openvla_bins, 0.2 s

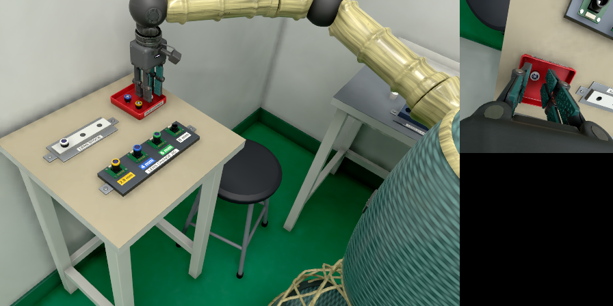R -221 -173 1014, -15 69 71, -55 54 -64, 30. Base. Camera 1480, 15 -69 -71

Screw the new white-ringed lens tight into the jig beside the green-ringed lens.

116 134 110 128 128 128 75 128 128 128
